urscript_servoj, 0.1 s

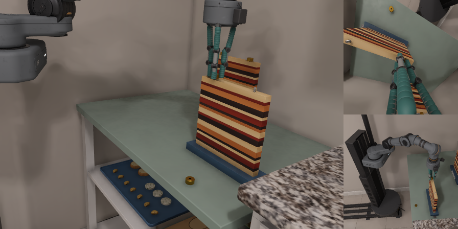R joints -31 53 56 40 -32 102 38, 649 -106 262, -1 0 -100, -100 3 1, 23. Torso joints 839. Base. Camera 312 -924 442, 24 91 -34, 97 -23 5
servoj([-0.5443, 0.9337, 0.9786, 0.6975, -0.5509, 1.7729, 0.6574])
rq_move(209)
set_torso([0.839])
set_base([0.000, 0.000, 0.0000])

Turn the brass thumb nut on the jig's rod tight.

servoj([-0.5703, 0.9675, 1.0105, 0.6310, -0.5692, 1.8199, 1.1031])
rq_move(213)
set_base([0.000, 0.000, 0.0002])
